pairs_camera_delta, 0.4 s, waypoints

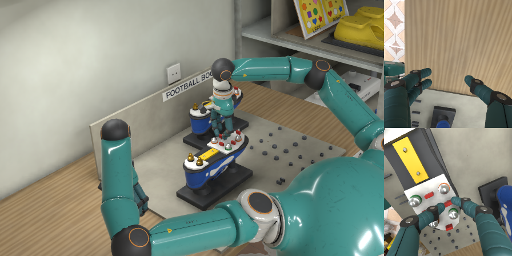R 99 18 1757, 3 82 58, -44 -51 74, 23, tips 0 -14 145, 12 14 148, -12 38 147. L -172 214 1440, 6 86 51, -81 -25 52, 62, tips 0 40 145, 12 -39 146, -12 -39 147. Base. Camera 1076, -5 -86 -50

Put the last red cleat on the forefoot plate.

R: position x=+0 y=+3 z=+3 rotation rx=+0.1 ry=-0.1 rz=+0.0 grip=-15 thumb thumb_x=+0 thumb_y=+4 thumb_z=-1 index index_x=+0 index_y=-6 index_z=-2 middle middle_x=+0 middle_y=+0 middle_z=+0 | L: position x=+0 y=+0 z=+0 grip=+1 thumb thumb_x=+0 thumb_y=+0 thumb_z=+0 index index_x=+0 index_y=+0 index_z=+0 middle middle_x=+0 middle_y=+0 middle_z=+0 | base forward=+0 left=+0 turn_left=+0.0
